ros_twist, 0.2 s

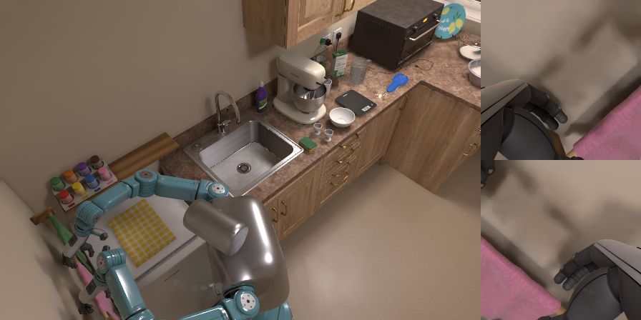R 612 -73 1213, 3 2 -100, 90 42 4, 48, tips 15 16 124, 21 78 125, 4 80 125. L 546 103 1211, 3 2 -100, -90 -43 -3, 49, tips 15 -16 124, 21 -79 125, 4 -81 125. Base. Camera 92 638 2399, -11 -65 -75, -97 23 -6

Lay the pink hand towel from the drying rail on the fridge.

right_twist: {linear: {x: 0.088, y: 0.008, z: -0.030}, angular: {x: 0.00, y: 0.03, z: 0.08}}
right_gripper: {position: 0.051}
right_thumb: {thumb_x: 0.000, thumb_y: 0.000, thumb_z: 0.000}
right_index: {index_x: 0.000, index_y: 0.000, index_z: 0.000}
right_middle: {middle_x: 0.000, middle_y: 0.000, middle_z: 0.000}
left_twist: {linear: {x: 0.048, y: -0.008, z: -0.047}, angular: {x: -0.02, y: 0.00, z: 0.11}}
left_gripper: {position: 0.050}
left_thumb: {thumb_x: 0.001, thumb_y: 0.012, thumb_z: 0.000}
left_index: {index_x: 0.000, index_y: -0.005, index_z: 0.000}
left_middle: {middle_x: 0.000, middle_y: 0.006, middle_z: 0.000}
cmd_vel: {linear: {x: 0.000, y: 0.000}, angular: {z: 0.00}}
